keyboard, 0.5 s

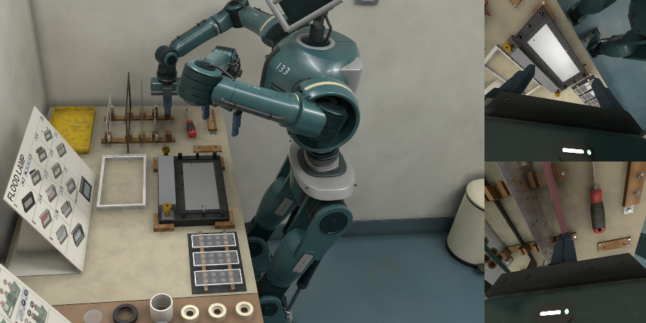R -198 1025 1682, 0 100 0, 99 0 13, 0. L -7 866 1365, -1 100 0, 74 1 -67, 110. Base. Camera 1124, 4 59 81, 100 -7 0

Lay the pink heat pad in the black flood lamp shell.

R> d8 r71 s17 k2 e2 l4
